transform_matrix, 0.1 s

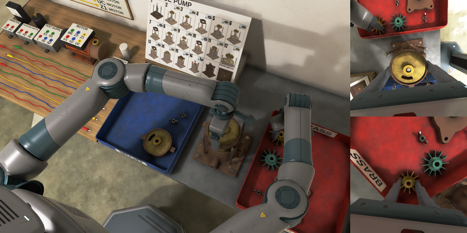R 784 -321 856, 0 0 -100, -81 58 0, 48. L 621 -150 998, 0 0 -100, -99 -16 0, 120. Base. Camera 272 -333 1980, 28 33 -90, 57 -81 -12
right matrix: -0.583 -0.812 0.005 0.784 -0.812 0.583 -0.002 -0.321 -0.002 -0.005 -1.000 0.856; gripper: 0.048
left matrix: 0.156 -0.988 -0.001 0.621 -0.988 -0.156 -0.003 -0.150 0.003 0.001 -1.000 0.998; gripper: 0.120
base: 0.000 0.000 0.000

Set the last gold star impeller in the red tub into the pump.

left matrix: 0.155 -0.988 0.004 0.621 -0.988 -0.155 0.001 -0.149 0.000 -0.004 -1.000 0.977; gripper: 0.110
